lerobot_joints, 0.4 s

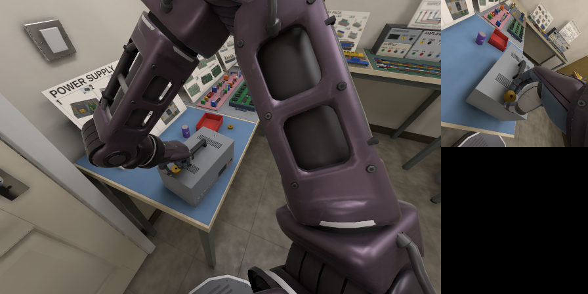R joints 138 6 -135 120 109 -75 156, 407 -80 131, 0 0 -100, 36 -93 0, 25, tips 12 21 105, 20 58 105, 5 58 105, -8 33 55, -18 32 49. Torso joints 600. Base. Head -31 46. Camera 120 -43 483, 60 -36 -72, -51 -86 0
{"j1.pos": 138.3, "j2.pos": 5.7, "j3.pos": -135.4, "j4.pos": 119.8, "j5.pos": 108.7, "j6.pos": -75.1, "j7.pos": 156.0, "grip.pos": 31, "thumb_x.pos": 12.3, "thumb_y.pos": 20.5, "thumb_z.pos": 104.7, "index_x.pos": 20.1, "index_y.pos": 58.3, "index_z.pos": 105.3, "middle_x.pos": 5.1, "middle_y.pos": 58.2, "middle_z.pos": 105.4, "ring_x.pos": -8.1, "ring_y.pos": 33.3, "ring_z.pos": 54.8, "little_x.pos": -18.0, "little_y.pos": 32.3, "little_z.pos": 49.3, "t1.pos": 600.4, "forward.pos": 0.0, "left.pos": 0.0, "turn_left.pos": 0.0, "pan.pos": -30.8, "tilt.pos": 45.7}

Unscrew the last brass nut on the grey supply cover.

{"j1.pos": 137.5, "j2.pos": 0.4, "j3.pos": -140.2, "j4.pos": 108.9, "j5.pos": 126.8, "j6.pos": -78.2, "j7.pos": 164.0, "grip.pos": 30, "thumb_x.pos": 12.2, "thumb_y.pos": 20.7, "thumb_z.pos": 104.6, "index_x.pos": 20.1, "index_y.pos": 57.9, "index_z.pos": 105.3, "middle_x.pos": 5.1, "middle_y.pos": 58.0, "middle_z.pos": 105.3, "ring_x.pos": -8.1, "ring_y.pos": 33.3, "ring_z.pos": 54.9, "little_x.pos": -17.9, "little_y.pos": 32.3, "little_z.pos": 49.9, "t1.pos": 600.3, "forward.pos": 0.0, "left.pos": 0.0, "turn_left.pos": 0.0, "pan.pos": -30.8, "tilt.pos": 45.7}
